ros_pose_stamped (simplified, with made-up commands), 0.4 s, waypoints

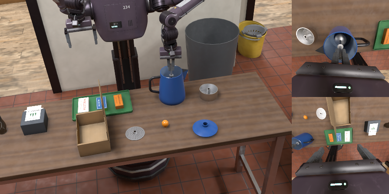R 396 -201 462, 0 0 -100, 0 -100 0, 110. L 329 223 202, 0 0 -100, -17 -99 0, 9. Base. Camera 1897 -62 1310, -77 7 -63, 14 99 -7
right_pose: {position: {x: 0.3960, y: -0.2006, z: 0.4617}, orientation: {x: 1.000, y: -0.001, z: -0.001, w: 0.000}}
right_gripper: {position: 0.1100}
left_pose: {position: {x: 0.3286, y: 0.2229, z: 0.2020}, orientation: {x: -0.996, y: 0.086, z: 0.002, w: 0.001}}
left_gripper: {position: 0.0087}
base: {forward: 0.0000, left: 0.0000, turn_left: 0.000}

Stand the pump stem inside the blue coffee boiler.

right_pose: {position: {x: 0.3962, y: -0.1994, z: 0.4616}, orientation: {x: 1.000, y: -0.001, z: -0.001, w: 0.000}}
left_pose: {position: {x: 0.3287, y: 0.2229, z: 0.1566}, orientation: {x: -0.996, y: 0.088, z: 0.001, w: 0.003}}
left_gripper: {position: 0.0003}
base: {forward: 0.0002, left: 0.0007, turn_left: 0.001}
